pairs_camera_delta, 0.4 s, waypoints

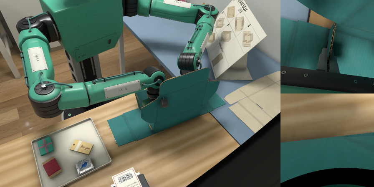R 83 121 910, 16 87 46, -89 34 -32, 0. L 231 49 991, 17 86 48, -87 36 -33, 2. Base. Camera 1585, 1 -67 -74

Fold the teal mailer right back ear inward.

R: position x=-40 y=-6 z=+2 rotation rx=+2.3 ry=+1.2 rz=-3.6 | L: position x=+0 y=+7 z=+10 rotation rx=+0.9 ry=+0.3 rz=+1.0 grip=-2 | base forward=+0 left=+0 turn_left=+0.0
